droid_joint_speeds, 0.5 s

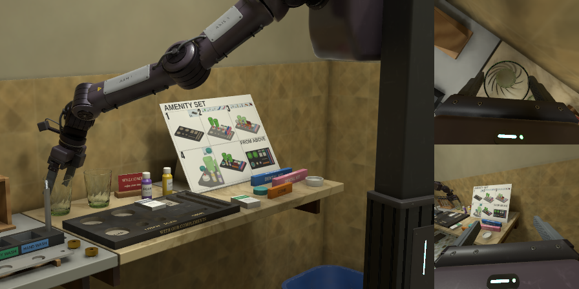R joints -27 80 -45 82 65 52 -95, 358 -406 1039, 70 71 -7, 71 -70 -3, 110. L joints 23 44 6 35 -37 -41 -122, 486 675 876, 25 26 -93, 74 -68 0, 92. Torso joints 901. Base. Camera -1122 1030 1290, 87 -45 -18, -46 -89 0

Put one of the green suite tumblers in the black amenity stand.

[0.00, 0.00, 0.00, 0.00, 0.00, 0.00, 0.00, 0.00, 0.00, 0.00, 0.00, 0.01, 0.00, -0.01, 0.01, 0.40, 0.000, 0.000, 0.000, 0.000]
